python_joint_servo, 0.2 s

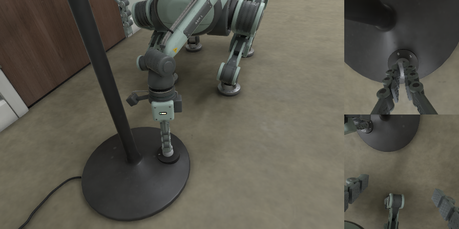R joints 27 32 -45 108 43 -103 49, 459 -145 338, 0 0 -100, 0 -100 0, 116. L joints 39 -4 -57 25 33 -51 -32, 579 54 75, 11 0 -99, -89 -45 -10, 9. Torso joints 26. Camera 932 283 547, -66 -37 -66, -41 91 -10
right.servo_j([0.480, 0.562, -0.792, 1.891, 0.744, -1.797, 0.860])
right.gripper.move(0.116)
left.servo_j([0.675, -0.062, -0.990, 0.428, 0.569, -0.888, -0.563])
left.gripper.move(0.009)
torso.move(0.026)

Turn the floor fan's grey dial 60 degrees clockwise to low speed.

left.servo_j([0.674, -0.049, -0.997, 0.441, 0.601, -0.882, -0.744])
left.gripper.move(0.000)
